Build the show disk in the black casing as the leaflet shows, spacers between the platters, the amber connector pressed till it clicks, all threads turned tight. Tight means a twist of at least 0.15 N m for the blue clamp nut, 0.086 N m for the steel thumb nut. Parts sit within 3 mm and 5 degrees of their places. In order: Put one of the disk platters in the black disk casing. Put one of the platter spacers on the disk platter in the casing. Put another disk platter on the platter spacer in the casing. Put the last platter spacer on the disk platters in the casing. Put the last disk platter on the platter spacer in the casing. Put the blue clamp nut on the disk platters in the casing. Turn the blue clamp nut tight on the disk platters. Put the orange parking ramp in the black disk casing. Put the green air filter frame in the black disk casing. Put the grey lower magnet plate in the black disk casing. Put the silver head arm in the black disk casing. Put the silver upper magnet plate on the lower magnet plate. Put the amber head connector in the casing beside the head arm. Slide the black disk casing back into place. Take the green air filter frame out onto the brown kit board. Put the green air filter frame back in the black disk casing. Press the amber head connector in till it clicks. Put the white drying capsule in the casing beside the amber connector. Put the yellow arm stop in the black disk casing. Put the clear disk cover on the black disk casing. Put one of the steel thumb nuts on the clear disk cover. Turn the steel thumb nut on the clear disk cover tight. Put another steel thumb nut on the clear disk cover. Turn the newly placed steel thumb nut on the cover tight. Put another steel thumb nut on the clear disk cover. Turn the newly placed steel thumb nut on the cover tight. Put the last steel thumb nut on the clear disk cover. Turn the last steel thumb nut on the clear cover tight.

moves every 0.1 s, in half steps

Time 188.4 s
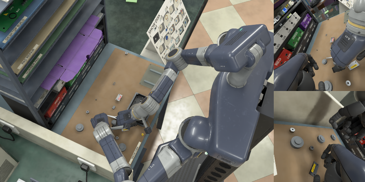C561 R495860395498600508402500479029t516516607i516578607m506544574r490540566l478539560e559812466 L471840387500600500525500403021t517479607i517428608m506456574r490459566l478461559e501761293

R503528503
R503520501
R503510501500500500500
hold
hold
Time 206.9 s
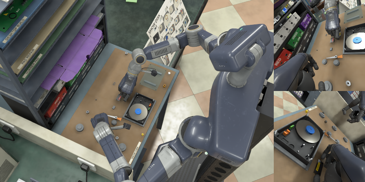C561 R498865444492600504459500409026t516518607i517576608m506543574r490540566l478539560e581801495 L471840387500600500525500403021t517479607i517428608m506456574r490459566l478461559e501761293

Ri500495500
Rt500503500i500495500
Ri500495500
Rt500502500i501495500
Rt499498500i500499500
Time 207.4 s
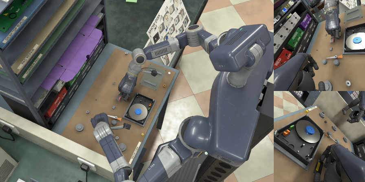C561 R498864444492600503459500409021t517521607i517570608m506543574r490540566l478539560e581801495 L471840387500600500525500403021t517479607i517428608m506456574r490459566l478461559e501761293

Rt500501499i501497498m500500499r500500499l501500499
Rt500503499m500500497r500500497l501500497
Rt501504499i501495498
Rt500504499m500500497r500500497
Rt500503499m500500497r500500497l501501497
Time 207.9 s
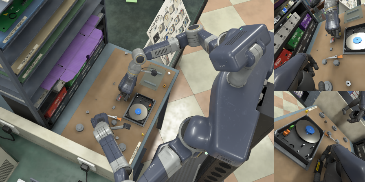C561 R498864445492600504459500409021t517521607i517570608m506543571r490540563l479539557e581801495 L471840387500600500525500403021t517479607i517428608m506456574r490459566l478461559e501761293

Rm500500497
Rm500500497r500500497
Rm500500497r500501497l500501498
R503496501
R503490501m500501498
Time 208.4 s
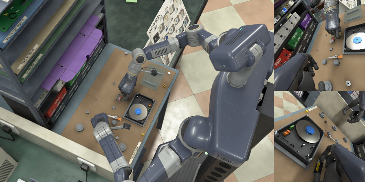C561 R499864445492600504459500409021t517521607i517570608m506544566r490541559l479541553e581801495 L471840387500600500525500403021t517479607i517428608m506456574r490459566l478461559e501761293

R500478500
R502464499i500495499m500501499r500501499l500501499e492480512
R511456491500502496500
R528454476503502488500
R542466463502502481500
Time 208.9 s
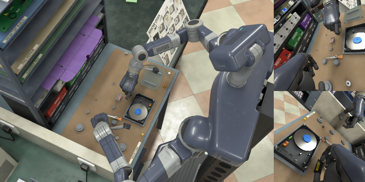C561 R502854441498600505458504409021t517521607i517570608m506545565r490542558l478542552e580796498 L471840387500600500525500403021t517479607i517428608m506456574r490459566l478461559e501761293

R549488458503504479500
R541508465503504483500
R522522481502502490500e491502495
R510524493e493502494
R504512498
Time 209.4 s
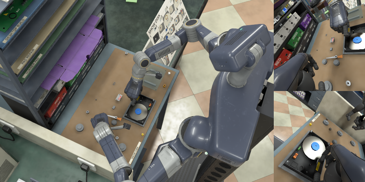C561 R510857435509599507457510410021t517521607i517570608m506545565r490542558l478542552e578795498 L471840387500600500525500403021t517479607i517428608m506456574r490459566l478461559e501761293

hold
hold
hold
R503502501497500497500
R503504503495500494500
R503502501496500495500
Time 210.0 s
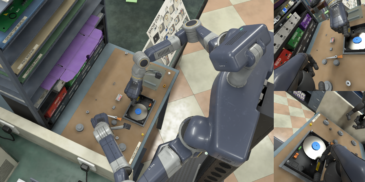C561 R510858435511599505457509410021t517521607i517570608m506545565r490542558l478542552e578796498 L471840387500600500525500403021t517479607i517428608m506456574r490459566l478461559e501761293

hold
R503500501
R503502501
R503504501
hold
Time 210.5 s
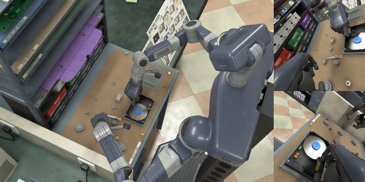C561 R510859435512599504457509410021t517521607i517570608m506545565r490542558l478542552e578796497 L471840387500600500525500403021t517479607i517428608m506456574r490459566l478461559e501761293

R502502499
R502502499
R502502499
R503502501
Rt498503499i501494498r500501499
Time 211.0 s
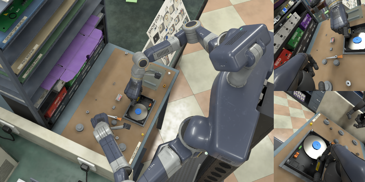C561 R510860435512599504457509410021t517521607i517570608m506545565r490542558l478542552e578797497 L471840387500600500525500403021t517479607i517428608m506456574r490459566l478461559e501761293

R503500501
hold
R502500499
hold
hold
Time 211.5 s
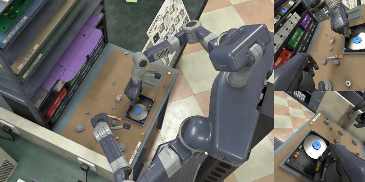C561 R510860435512599504457509410021t515521607i517570608m506545565r490543557l478542552e578797497 L471840387500600500525500403021t517479607i517428608m506456574r490459566l478461559e501761293

R503500501500504500500
R502500499500506500500
R504500498500504500500
R504500500500502500500
R503500501
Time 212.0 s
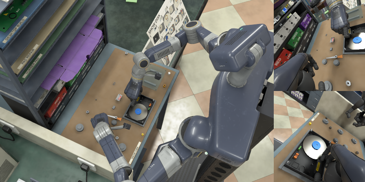C561 R510860435512599503454509411021t515521607i517570608m506545565r490543557l478542552e579797497 L471840387500600500525500403021t517479607i517428608m506456574r490459566l478461559e501761293

hold
Rt501502499i501496499
Rt500501500i500499500
Rt500499500i500501500
Rt499497500i499502500
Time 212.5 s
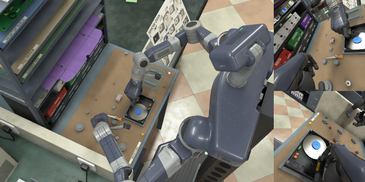C561 R510860435512599504454509412021t515522607i517571609m506545565r490543557l478542552e579797497 L471840387500600500525500403021t517479607i517428608m506456574r490459566l478461559e501761293

Rt499496500i499503500
Ri500503500
hold
hold
R503498501t500498501
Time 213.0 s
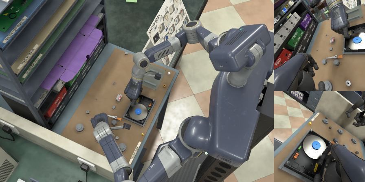C561 R510860435512599504454509412026t515519607i517574609m506545565r490543557l478542552e579797497 L471840387500600500525500403021t517479607i517428608m506456574r490459566l478461559e501761293

R503492501
R503484501
R503474501t501500500m500500502r500499502l500499501
R502466499t501502499i500500499m500499505r500500503
R502464499m500499507r500499504l501497503
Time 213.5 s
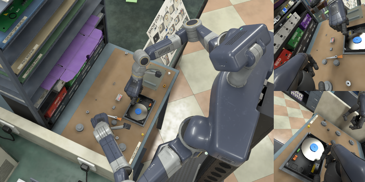C561 R510854435512599504454509412026t515518607i517574608m506544568r490542559l478541553e579795498 L471840387500600500525500403021t517479607i517428608m506456574r490459566l478461559e501761293

R502468499l501498504e493482510
R502480499t501501500m500500504r500497504l501499506
Rm500500503r500498504l500501504
R503498501l500500503
Rr500500502
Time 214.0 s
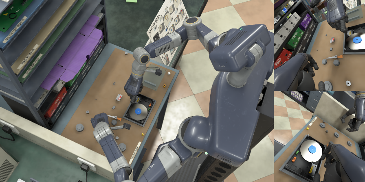C561 R510850435512599503454509412024t516519607i517574608m506544574r490539565l479539559e578793500 L471840387500600500525500403021t517479607i517428608m506456574r490459566l478461559e501761293

Rr500501501 L503500501500502500500t500495500i501505500
Rr500501501 L508502507500518500500
L510506513500536500500i500505500
L511508519500552500500t500497500i500502500
L514510526500566500500e477550541
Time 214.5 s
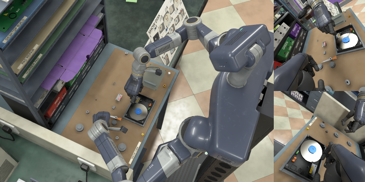C561 R510850435512599504454509412024t517520607i517574608m506544574r490540566l479539560e578793500 L473841391500600500494500400013t517473607i517434608m506456574r490459566l478461559e500768296

L518512529500572500500e470540554
L517512527500574500500t500501499i500503499m500500499r500500499e466532564
L517512527500574500500t500499500i500501500m500500501r500501500e464526574
L517512527500574500500t500500499i500502499m500500499e463514581
L517512527500574500500t500499500i500499500m500500501e465508587
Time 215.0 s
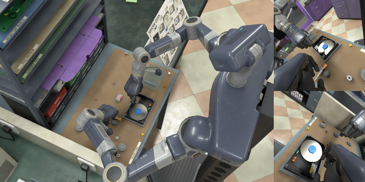C561 R510851435512599504454509411024t517520607i517574608m506544574r490540566l479539560e578793500 L477845398500600500431500428011t517472606i518435608m506457574r490460566l478461559e491776313

L515512528500574500500e470504593
L515512528500572500500e475500598
L517512527500572500500e482498599
L517512527501574502500e489500600
L514512526501572502500e494498602
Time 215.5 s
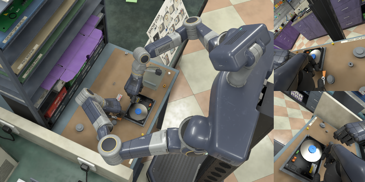C561 R510850435512599503454509411024t517520607i517574608m506544574r490540566l479539560e578793500 L481849406500600501400500490011t517472606i518434608m506457574r490460566l478461559e485776339

L514516525500568500500e502498596
L515520522498560501500e509502586
L511528515498540501500e512508560
L504532505501518502500
L502520499
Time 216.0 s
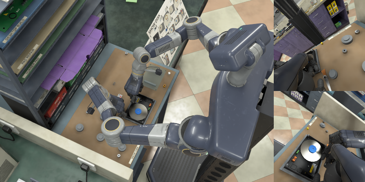C561 R510851436512599503454509411024t517520607i517574608m506544574r490540566l479539560e578793500 L483856411500600500404500528011t517472606i518434608m506457574r490460566l478461559e487778357

hold
L503500497
hold
L502502499
L502514499
